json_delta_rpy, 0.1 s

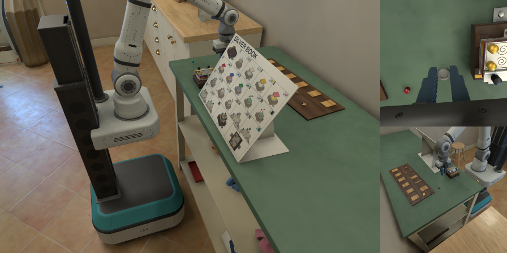R 520 9 920, 1 -1 -100, -100 0 -1, 17. Base. Camera 12 -1033 1506, 23 73 -64, 95 -31 -1

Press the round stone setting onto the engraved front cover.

{"arm": {"position": {"x": -18.1, "y": -3.3, "z": 8.0}, "rotation": {"roll": 0.1, "pitch": 0.1, "yaw": -0.3}, "grip": 0.00}}
